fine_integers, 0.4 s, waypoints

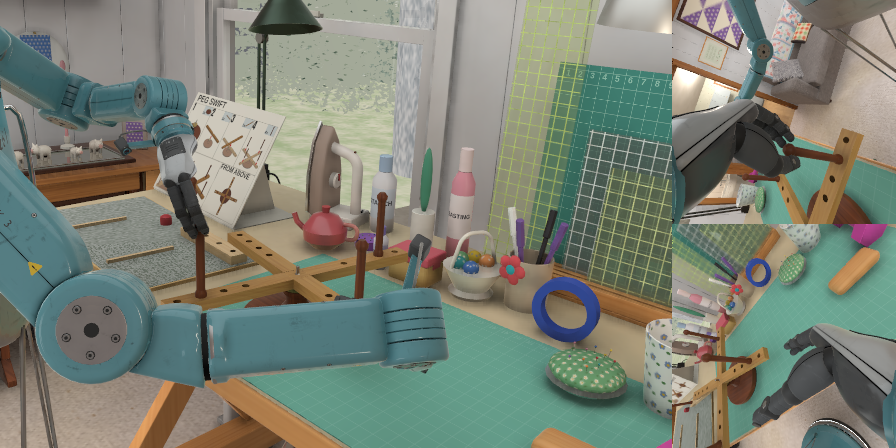R 541 -233 171, -17 96 -22, 77 -1 -64, 96, tips 15 -12 123, 21 106 124, 4 106 125. L 370 64 217, 33 -19 -92, 16 98 -14, 23, tips 14 -26 125, 24 -64 126, 6 -66 126. Base. Camera 199 -949 573, 35 88 -32, 94 -35 5
54091,-23339,17082,-15845,-8982,-4814,9600,1502,-1201,12308,2122,10563,12425,404,10632,12533,37026,6391,21746,1952,27748,-2443,2316,1410,-2643,12456,2434,-6370,12554,633,-6550,12598,0,0,0

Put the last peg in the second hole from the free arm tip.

54076,-23331,17110,-15845,-8982,-4814,9600,1500,-1198,12308,2123,10560,12426,403,10630,12534,36859,6722,23199,1952,27751,-2441,3349,1512,-2233,12453,2434,-7067,12546,634,-7115,12494,5,-4,-1
